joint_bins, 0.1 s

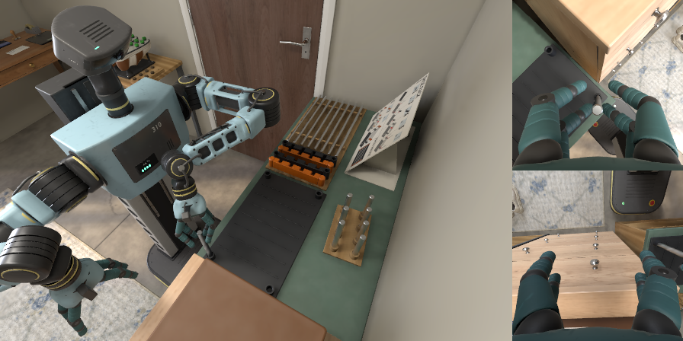R joints 134 96 -108 135 -74 111 133, 302 -342 255, 0 0 -100, 0 100 0, 112, tips 19 -66 131, 19 66 131, -19 66 131, -19 -66 131. L joints 93 11 -90 120 67 -79 159, 349 -105 178, 34 -31 -89, -68 -73 -1, 29, tips 19 22 131, 19 -23 131, -19 -13 129, -19 13 129. Torso joints 617. Base. Camera 707 -274 835, -41 52 -75, 83 55 -7

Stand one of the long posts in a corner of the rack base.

128 128 128 128 128 128 128 255 128 128 128 128 128 128 128 128 128 128 128 128 130 128 131 128 131 126 127 67 128 129 128 128 128 128 128 124 129 128 132 129 128 128 128 128
